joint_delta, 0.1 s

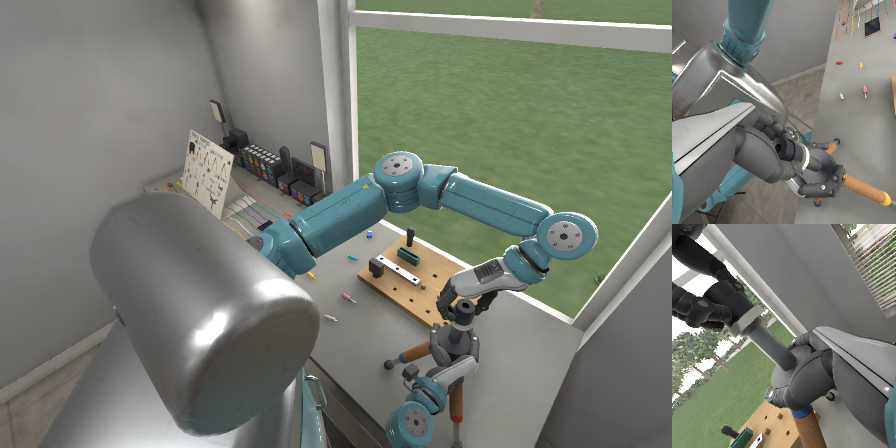R joints 49 4 -83 97 149 41 -18, 421 228 233, 8 99 -9, 100 -9 -2, 36, tips 15 21 123, 23 76 125, 6 68 124. L joints 113 32 -100 80 135 -115 -124, 422 200 344, 1 -1 -100, 100 3 0, 32, tips 16 -24 124, 24 -70 125, 7 -71 125. Torso joints 345. Base. Camera 215 -142 863, -4 76 -65, 100 0 -6

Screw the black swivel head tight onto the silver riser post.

R502499500500499501498485t499514498i499489499m499495498 L592433367523487492244485t498498500i500501500m500502500 T498 B500500500
